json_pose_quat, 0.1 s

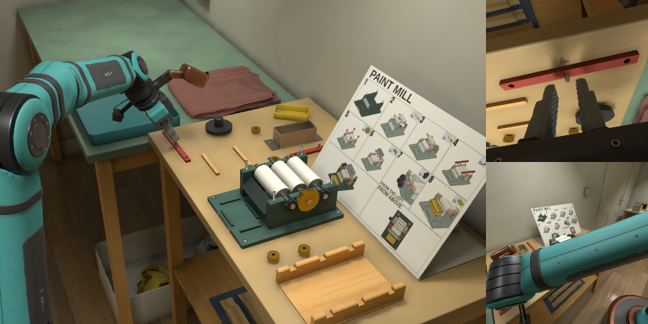R 417 626 42, 45 11 -89, -24 97 -1, 22. Camera 280 -737 844, 20 81 -55, 97 -23 1
{"arm": {"position": [0.417, 0.626, 0.042], "rotation": [0.238, -0.117, 0.964, 0.026], "gripper": 0.022}}

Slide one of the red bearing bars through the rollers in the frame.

{"arm": {"position": [0.427, 0.629, 0.024], "rotation": [0.239, -0.118, 0.963, 0.028]}}
